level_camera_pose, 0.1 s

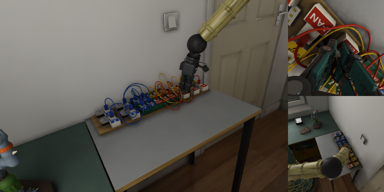R 171 396 818, -21 97 12, -51 0 -86, 10. Base. Camera 1174, -5 46 89, 99 11 0
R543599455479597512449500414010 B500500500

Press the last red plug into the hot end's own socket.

R543599455479597513449500414000
